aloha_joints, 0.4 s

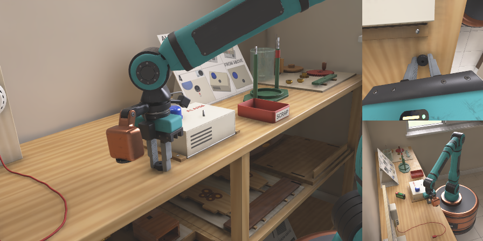R joints -26 -7 123 0 64 -60, 498 210 14, 0 0 -100, -100 7 0, 26. Camera 84 771 358, 50 -80 -33, -86 -51 -6
[-0.447, -0.127, 2.146, 0.002, 1.121, -1.050, 0.23]

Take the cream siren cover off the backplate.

[-0.448, -0.134, 2.134, 0.001, 1.141, -1.049, 0.36]
